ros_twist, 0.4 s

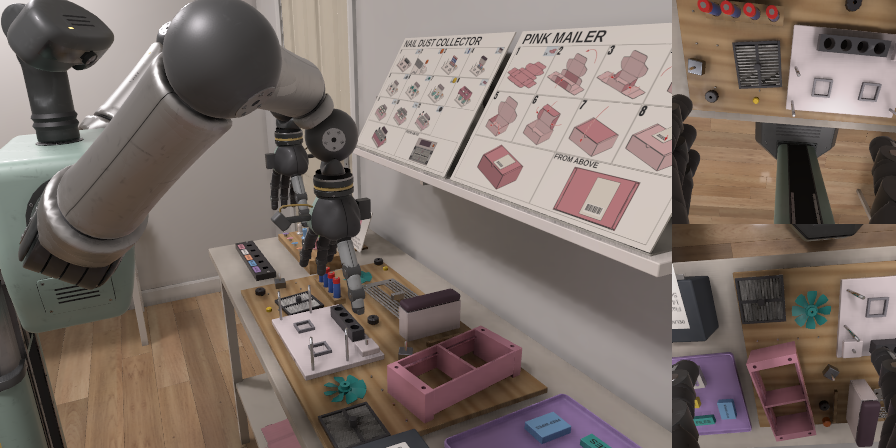R 423 -239 258, 0 0 -100, 0 100 0, 126, tips 0 -76 145, 23 96 135, 0 74 147, -23 96 135. L 470 121 274, 0 0 -100, 0 -100 0, 126, tips 0 76 145, 23 -74 147, 0 -74 147, -23 -74 147. Base. Camera 145 -936 614, 35 88 -32, 92 -39 -4

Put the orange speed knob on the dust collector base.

right_twist: {linear: {x: 0.007, y: 0.001, z: -0.005}, angular: {x: 0.00, y: 0.03, z: -0.09}}
right_gripper: {position: 0.126}
right_thumb: {thumb_x: 0.000, thumb_y: 0.006, thumb_z: 0.000}
right_index: {index_x: 0.000, index_y: 0.008, index_z: -0.006}
right_middle: {middle_x: 0.000, middle_y: -0.007, middle_z: 0.000}
right_ring: {ring_x: 0.000, ring_y: 0.008, ring_z: -0.006}
left_twist: {linear: {x: 0.000, y: 0.015, z: -0.012}, angular: {x: 0.00, y: 0.03, z: 0.17}}
left_gripper: {position: 0.126}
left_thumb: {thumb_x: 0.000, thumb_y: 0.000, thumb_z: 0.000}
left_index: {index_x: 0.000, index_y: 0.000, index_z: 0.000}
left_middle: {middle_x: 0.000, middle_y: 0.000, middle_z: 0.000}
left_ring: {ring_x: 0.000, ring_y: 0.000, ring_z: 0.000}
cmd_vel: {linear: {x: 0.000, y: 0.000}, angular: {z: 0.000}}
